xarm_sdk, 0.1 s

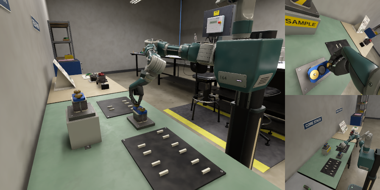R 450 -257 99, 0 0 -100, 58 -82 0, 6, tips 15 36 125, 23 56 125, 6 57 125, -10 40 66, -21 39 60. Base. Camera 780 461 390, -43 -85 -31, -89 46 -3
arm.set_servo_cartesian([450.2, -256.8, 99.2, 179.9, 0.2, 35.2])
arm.set_gripper_position(51)
arm.move_thumb(14.5, 35.9, 124.5)
arm.move_index(23.4, 56.0, 125.1)
arm.move_middle(6.1, 57.3, 125.4)
arm.move_ring(-10.0, 40.0, 66.1)
arm.move_little(-21.5, 39.1, 59.7)
base.move(0.0, 0.0, 0.0)

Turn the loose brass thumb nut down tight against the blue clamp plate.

arm.set_servo_cartesian([449.4, -255.1, 91.7, 179.7, 0.6, 4.2])
arm.set_gripper_position(74)
arm.move_thumb(14.6, 36.5, 124.4)
arm.move_index(25.4, 62.0, 126.1)
arm.move_middle(6.9, 56.7, 125.8)
arm.move_ring(-10.0, 40.0, 65.4)
arm.move_little(-21.3, 39.1, 59.7)
